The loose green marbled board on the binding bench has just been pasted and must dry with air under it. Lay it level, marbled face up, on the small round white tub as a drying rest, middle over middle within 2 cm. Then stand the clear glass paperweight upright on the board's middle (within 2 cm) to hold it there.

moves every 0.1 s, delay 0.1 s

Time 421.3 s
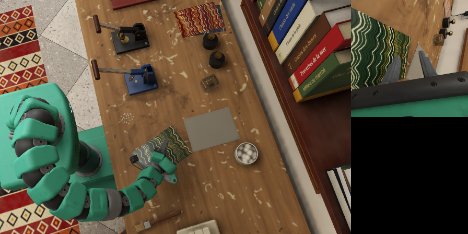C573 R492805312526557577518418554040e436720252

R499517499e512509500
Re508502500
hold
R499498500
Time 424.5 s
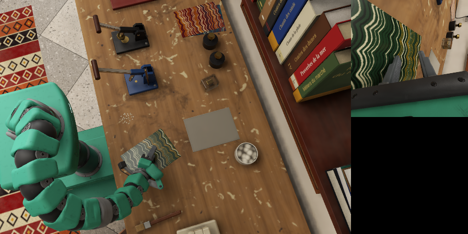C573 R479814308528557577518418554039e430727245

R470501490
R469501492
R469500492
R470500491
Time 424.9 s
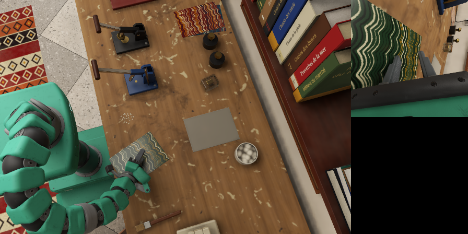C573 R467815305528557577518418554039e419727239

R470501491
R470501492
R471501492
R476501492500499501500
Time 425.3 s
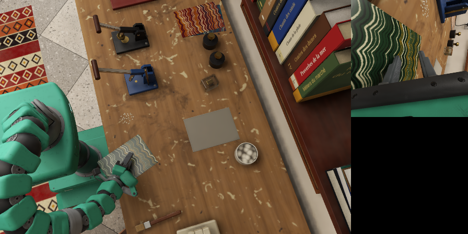C573 R455815302528557577518418554039e408727235

R482501493
R489501496
hold
hold
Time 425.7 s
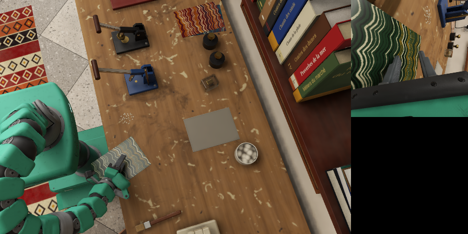C573 R449815300527557578518418554039e401727232

hold
R499493499
R498487498500500500500
R495488490503500499500
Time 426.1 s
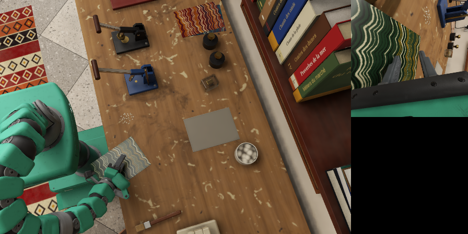C573 R449813299527557577518418554040e401726232

R492493480507500498500
R487497468511500497500
R483498461513499496500
R480499456514499495500e491521481
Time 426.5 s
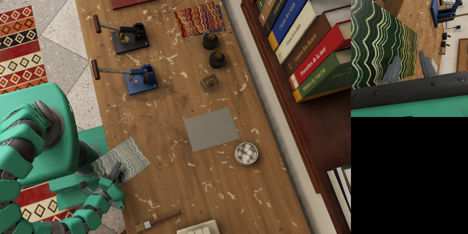C573 R445810290529547583515412545040e395727229

R480499455515500495500e503522477
R480498454516500495500e511522473
R482499456515499495500e517526472
R485505464515499495500e518535474
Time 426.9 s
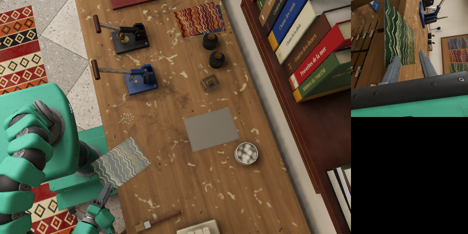C573 R436810270532526591509404525040e393735220

R489512472514499495500e519544477
R494519486514499495500e517550481
R500525503512499496500
R504521517509500497500
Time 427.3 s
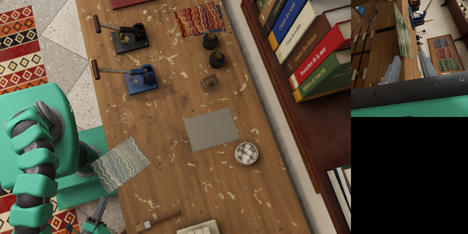C573 R433816261533506594502400506040e400752210

R508510525
R508501525501500499500
R507498520
R504499513e503498497
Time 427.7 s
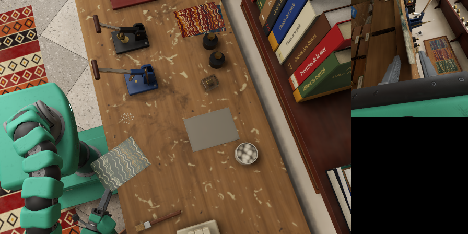C573 R436820270532500595500400500040e405762212

hold
hold
hold
hold
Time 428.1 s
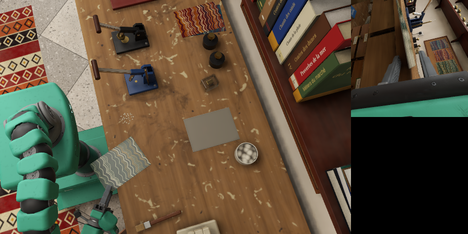C573 R437820273532500595500400500040e405761211

hold
hold
hold
hold
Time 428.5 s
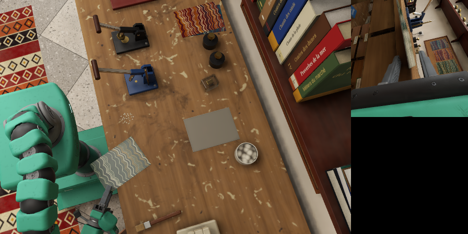C573 R437820272532500595500400500040e405761211

R499499499500500500460
hold
hold
hold
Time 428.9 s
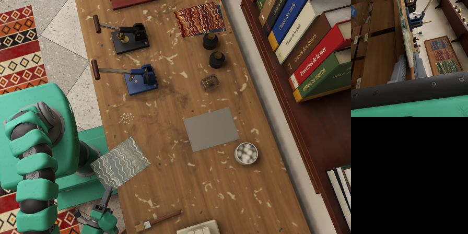C573 R437820272532500595500400500003e405761211

R500497500
R501486501
R504473501
R507458501
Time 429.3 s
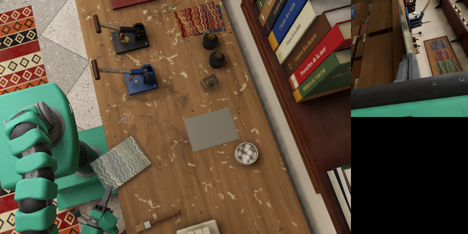C573 R437817273532500595500400501001e405759211

R513451502500501500500
R525456504500504500500
R538466506500506501500
R549480508500508501500
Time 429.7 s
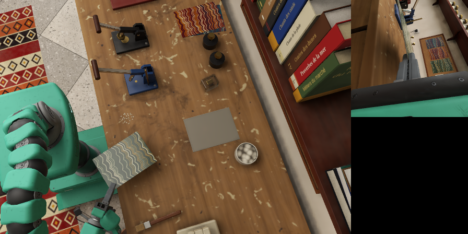C573 R444801274534502594500400502001e404743213

R554490508499509501500
R556496509499510501500e528497514
R556497509499511501500e530497514
R557498508498511501500e526498516
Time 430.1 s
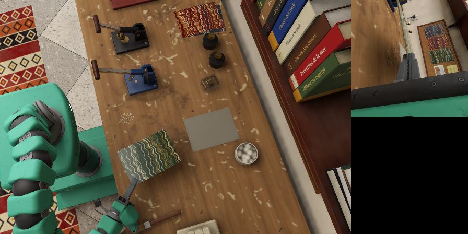C573 R469796279546504588503400503001e414737219

R556497509498511501500e526498519
R557498509499511501500
R557498508499511502500
R557497509498511502500
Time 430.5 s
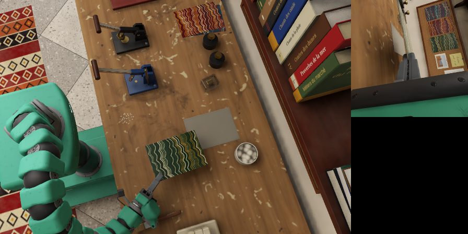C573 R493796283558507581505400505001e427736227

R556497508498511501500
R556496509498512501500
R556496509498512501500
R556496509498511501500
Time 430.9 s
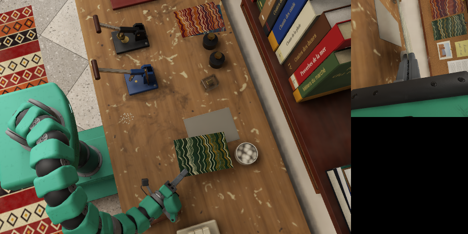C573 R516795286569511571509401507001e439735237

R556497508498511501500
R556497507497512501500e533497532
R555497508498511501500
R551502509498510501500
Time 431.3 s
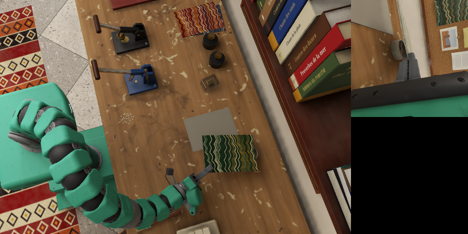C573 R540794290578514560511401508001e453735250

R544508508498509501500
R528513505
R513515504
R504510502
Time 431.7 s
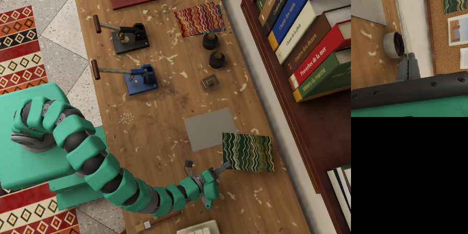C573 R555798293583517554514401509001e465738263

hold
hold
hold
hold
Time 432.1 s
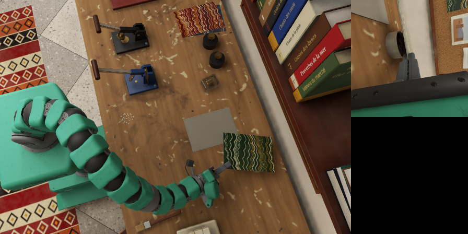C573 R557801294583516553514401509001e467741264

hold
hold
R499497499
hold
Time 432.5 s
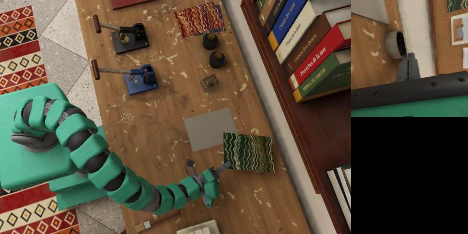C573 R557801294583516553514401509001e467741264

hold
hold
R499502500
R499507501
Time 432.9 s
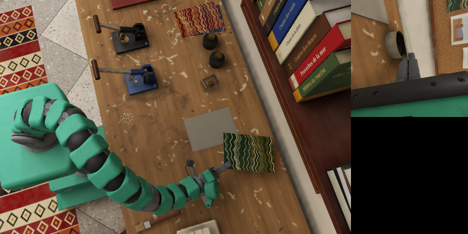C573 R557800294583516553514401509001e467740264

R499508501
R498507501
R498505500
R499504500500501500540
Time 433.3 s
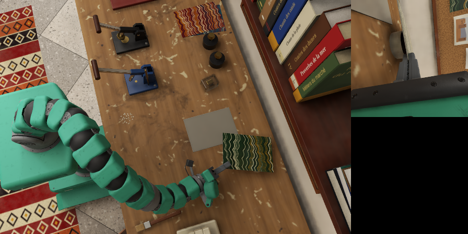C573 R556804295583516553513401509001e468743265

R499501499500501500540
R499500499500500500540
R499499499500500500540
R499499500500500500536
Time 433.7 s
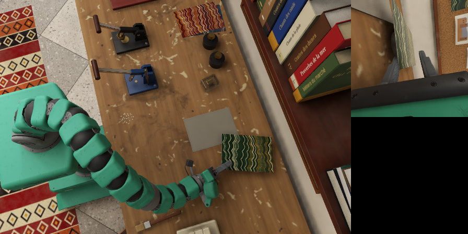C573 R556805294584516553513401509041e468744265

R499498500
hold
hold
hold
